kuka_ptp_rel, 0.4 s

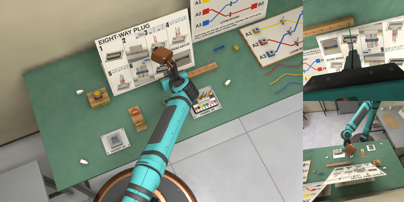R joints 31 -15 123 46 45 -72, 583 -182 139, 70 17 -69, -25 97 -2, 2. Camera -30 -27 1392, 37 -5 -93, -14 -99 0

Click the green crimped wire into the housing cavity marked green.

PTP_REL {A1 -0.03, A2 -0.22, A3 -0.74, A4 -0.71, A5 0.64, A6 1.00}
GRIP(0.0)
